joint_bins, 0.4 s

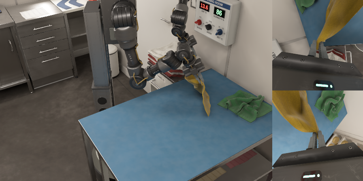R joints 5 -4 10 130 -3 -104 -97, 476 -296 1062, 50 -2 -87, 87 -2 50, 6. L joints 95 -9 -121 108 -71 -32 116, 485 1 1060, 50 -2 -87, -87 2 -50, 10. Torso joints 940. Base. Camera 156 -1637 1959, -2 82 -58, 100 0 -4

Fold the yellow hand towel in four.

124 128 138 142 136 127 121 16 133 125 130 130 127 122 121 12 128 128 128 128
